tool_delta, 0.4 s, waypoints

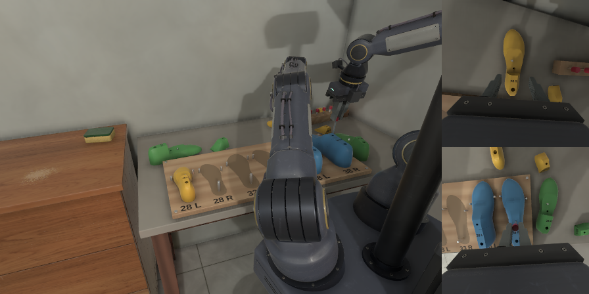R 379 337 793, -6 98 20, 96 0 28, 13. L 268 420 1006, 1 97 24, 92 -10 38, 59. Base. Camera 499, -2 49 87, 100 3 0

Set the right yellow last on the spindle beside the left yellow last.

R498501503500500499487 L497498512499499501500 B500500500
